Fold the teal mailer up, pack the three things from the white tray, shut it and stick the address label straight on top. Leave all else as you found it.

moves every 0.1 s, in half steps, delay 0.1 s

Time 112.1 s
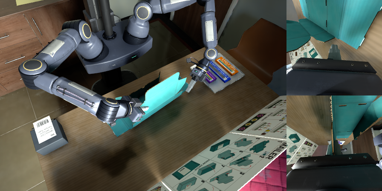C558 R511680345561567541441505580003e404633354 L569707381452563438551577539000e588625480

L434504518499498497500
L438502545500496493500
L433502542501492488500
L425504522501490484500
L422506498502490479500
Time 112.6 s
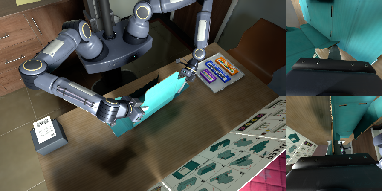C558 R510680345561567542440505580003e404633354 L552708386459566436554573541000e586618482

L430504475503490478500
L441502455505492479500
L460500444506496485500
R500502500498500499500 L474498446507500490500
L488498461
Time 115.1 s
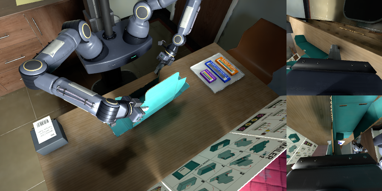C558 R510680345561567542440505580003e404633354 L527709419449577461561564546000e578603484

L559500463502500497500
L562502455503500495500
L553504447506500492500
L530502438510500485500
R498500503 L510500432516500480500
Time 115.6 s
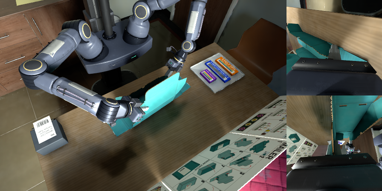C558 R511680345561567541440505580003e404633354 L541710406453581465564559549000e575601473

L485498432517500478500
L467496439515498478500
L449494454512498482500
L439492466509500487500
L443492481507500490500
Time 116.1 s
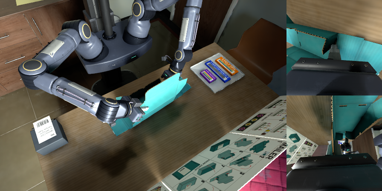C558 R510680345561567542440505580003e404633354 L533710390469592477573539556000e556593449

L457494495504500493500
L474498502
L491500503
hold
hold
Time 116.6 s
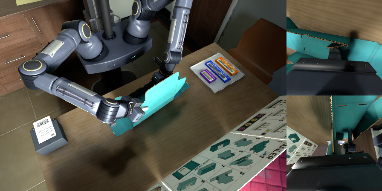C558 R510680345561567542440505580003e404633354 L525709388472594479575534557000e550590445

L511490491493498496500
L523474480488494492500
L530444481483492496500
L534418492480492501500
L545420519481496511500
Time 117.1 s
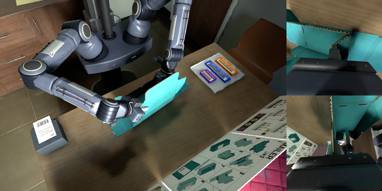C558 R510680345561567542440505580003e404633354 L530700384476592469573538557000e550585455

L559436542482500519500
R497500498502500497500 L573466557487502523500
R493500496504500493500 L577488564489504524500
R492500494506500492500 L581502567489504524500
R492500494506502492500 L580510564491504520500
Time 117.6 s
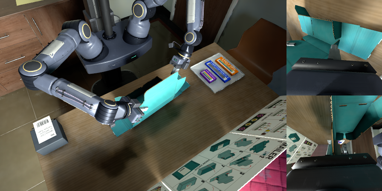C558 R509679344563564543440505580003e403635354 L549689397460581457564558550000e567589481

R490500493506502492500 L578522563493506517500
R490502493507500490500 L576536559496506517500
L574550555497506515500
L562558544497506512500
R496508499 L537560527499502509500
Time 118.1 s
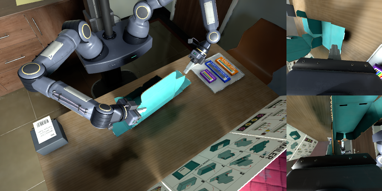C558 R508678343566560545440505580003e401637354 L570698413446571456557570544000e579604490

L506554506499500504500
L484536492
L476514482500500500500
L473504479499500502500
L473502482496500502500
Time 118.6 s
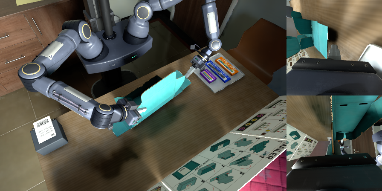C558 R508678343566559545440505580003e401638354 L570709412442569456554573542000e583612488

L478492485489500512500
L485478490483500522511
R501508503499500502500 L487470491479500527500
R504508505497500505500 L483466486478500526540
R504508508494500506500 L473462479482500519540
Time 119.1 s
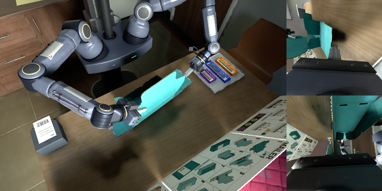C558 R509679343565561545440505580003e402636354 L565705409432552448540586532009e586620492

R504506508494500506500 L461460471487500515540
R504504508496500507500 L451466465493500510531
R507502507496500507500 L451474462498498503525
L449478461
R501502503497500501500 L449482461
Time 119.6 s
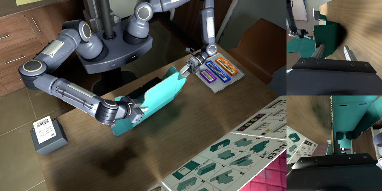C558 R510680345562567542440505580003e404633354 L554696400428540444532591525070e586619489

L449488461
L448492460501500498500
L451500465504500493500
L458506469509500487503
L467508473512496479500
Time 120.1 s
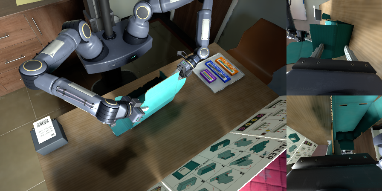C558 R510680345562567542440505580003e404633354 L541694389430544445535590527070e585617480

L474506478515490471500
L484504484516490470497
L490506490515490467494
L496508495515490467500
L498510496514490466500
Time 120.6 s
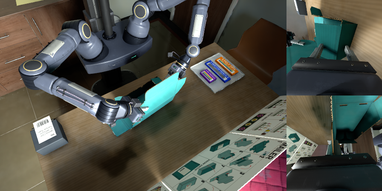C558 R510680345562567542440505580003e404633354 L536696384449568447554573542069e574600470

L501510496514490466497
L501510496514492466493
L501512496512492465500
L501512496509492465495
L503514499509494465500
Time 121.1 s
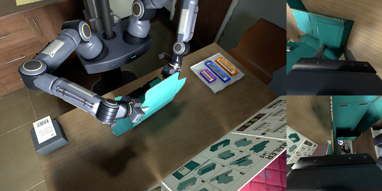C558 R510680345562567542440505580003e404633354 L536699383478585453569548554057e552585456

R499500504 L502516497509494465492
R496500509495500497500 L504518501509494465500
R493500514490500493500 L504518501506496463490
R492500516488500492500 L508522503503496463490
R493500517490500493500 L508518503501496467490
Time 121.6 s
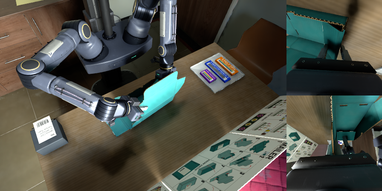C558 R509680346564566539441511580003e400632356 L538703383511590458578519560039e519580441

R497500512493500496500 L508512506499496473488
L507502504498498482490
L507500504496500488490
L507498504495500489490
L507496507496500488490
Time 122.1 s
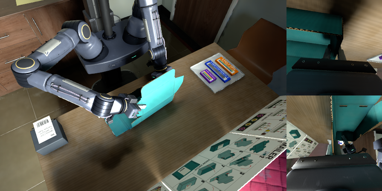C558 R508680347566566536441515579003e398632356 L540704384530585457579504562018e503583436

L507496507496500488500
L504494505
L502492504499500497496
L501494503501500498500
hold
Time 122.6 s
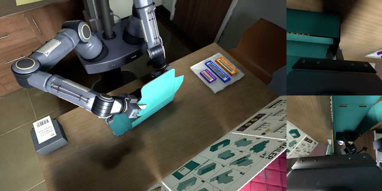C558 R508680347566565537441515579003e397633356 L541703385535582455579500561009e498583436

hold
hold
L500510500
L500524500
L501534503
